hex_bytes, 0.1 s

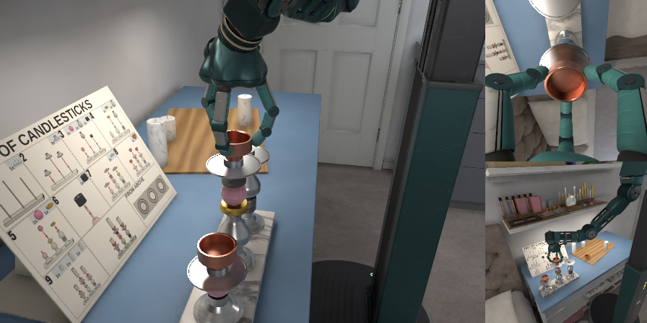R -12 256 591, 0 100 0, 66 0 -75, 51, tips 0 -35 152, 30 17 152, -28 16 152. Base. Camera 1285, 0 45 89, 100 -1 0

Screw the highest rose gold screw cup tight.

800800800800800800C008007AE81D86B82F82E798839826800800800
